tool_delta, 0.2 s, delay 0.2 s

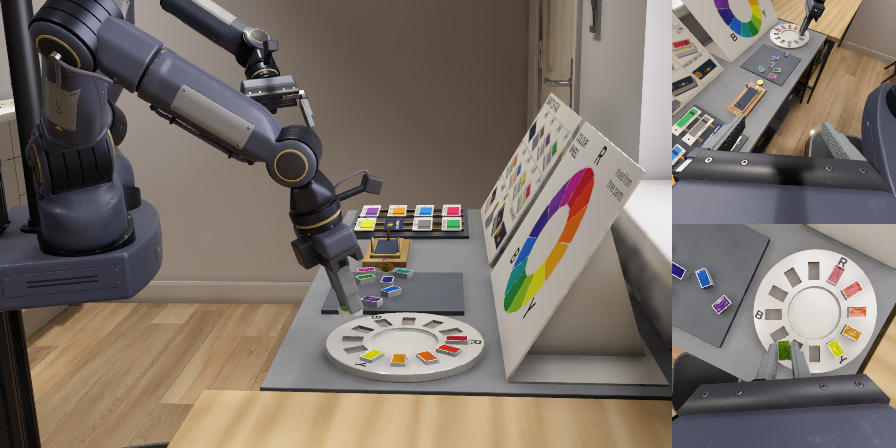R 3 390 1082, 29 95 13, 40 0 -92, 18. L -117 220 1618, 27 68 -69, -95 5 -32, 110. Camera 453, -1 25 97, 100 4 0

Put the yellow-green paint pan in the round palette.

R478552513497500506482 L500500500500500500500
